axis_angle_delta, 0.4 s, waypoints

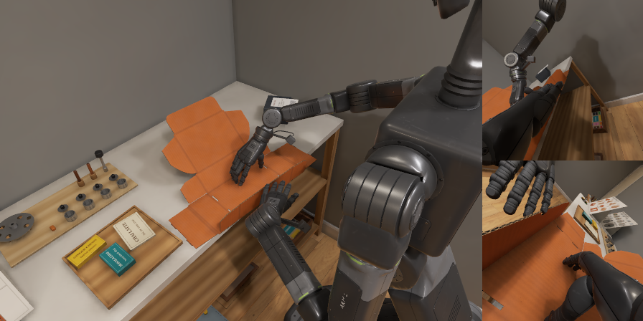R 511 -46 834, 13 2 -99, 4 100 2, 96, tips 14 -13 122, 22 105 124, 4 109 125, -13 107 122, -28 104 102. L 311 47 841, 13 -29 -95, -39 87 -32, 29, tips 56 -104 74, 27 -143 97, 5 -153 102, -19 -142 101, -40 -123 85. Base. Camera -68 613 1639, 53 -56 -64, -75 -66 -5

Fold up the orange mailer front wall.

right position: -0.5 -0.3 -1.4; rotation: 0.22 0.86 0.46 1.1; gripper: 8.9; thumb: 0.1 0.7 0.1; index: 0.1 0.0 0.1; middle: 0.2 -0.7 0.1; ring: 0.0 0.0 0.0; little: 0.0 0.0 0.0
left position: -1.0 3.7 5.0; rotation: -0.98 0.08 0.16 0.6; gripper: 3.0; thumb: 0.0 0.0 0.0; ring: 0.1 -0.3 -0.3; little: 0.0 0.0 0.1
base: 0.0 0.0 0.0
